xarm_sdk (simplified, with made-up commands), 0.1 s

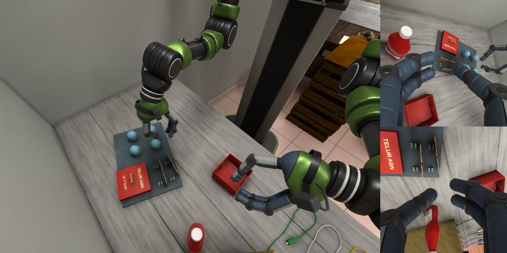R 579 -183 230, -1 22 -98, -91 40 10, 16, tips 0 -17 146, 12 16 146, -12 16 146. L 640 91 341, 40 -68 -62, -45 -73 51, 20, tips 0 19 145, 12 -18 147, -12 -18 147. Base. Camera 795 69 702, -49 -34 -80, -57 82 0
right.set_servo_cartesian([579.4, -182.7, 230.5, 174.3, 11.1, -114.9])
right.set_gripper_position(110)
right.move_thumb(0.0, -17.1, 145.5)
right.move_index(11.5, 16.3, 146.2)
right.move_middle(-11.5, 16.3, 146.2)
left.set_servo_cartesian([640.4, 91.0, 341.1, 140.3, -36.5, -5.2])
left.set_gripper_position(135)
left.move_thumb(0.0, 19.2, 145.4)
left.move_index(11.5, -17.9, 146.9)
left.move_middle(-11.5, -17.9, 146.9)
base.move(0.0, 0.0, 0.0)

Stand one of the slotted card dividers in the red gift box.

right.set_servo_cartesian([579.6, -183.2, 205.7, 174.3, 11.1, -114.9])
right.set_gripper_position(114)
right.move_thumb(0.0, -17.4, 145.6)
right.move_index(11.5, 17.0, 146.3)
right.move_middle(-11.5, 17.0, 146.3)
left.set_servo_cartesian([640.1, 91.4, 316.3, 140.3, -36.5, -5.2])
left.set_gripper_position(137)
left.move_thumb(0.0, 18.8, 145.5)
left.move_index(11.5, -18.3, 147.0)
left.move_middle(-11.5, -18.3, 147.0)
base.move(0.2, -0.1, 0.0)
